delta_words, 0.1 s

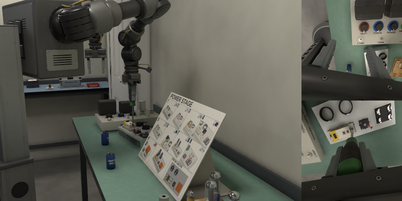R -91 284 1514, 0 100 0, 40 0 -92, 29. L -295 179 1730, 0 100 0, 100 0 8, 60. Base. Camera 490, 0 19 98, 100 1 0

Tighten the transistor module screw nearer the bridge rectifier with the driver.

R left 1 up 1 ccw 32 close 29 L right 0 B500500500
